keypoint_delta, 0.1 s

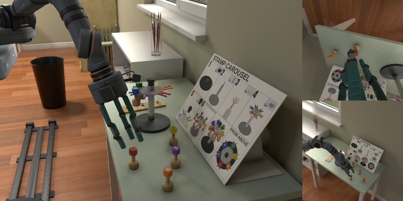R -65 465 739, 36 92 -17, -84 40 37, 48. Camera 570, 0 42 91, 100 1 0

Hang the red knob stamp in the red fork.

R500500502499500498500500499
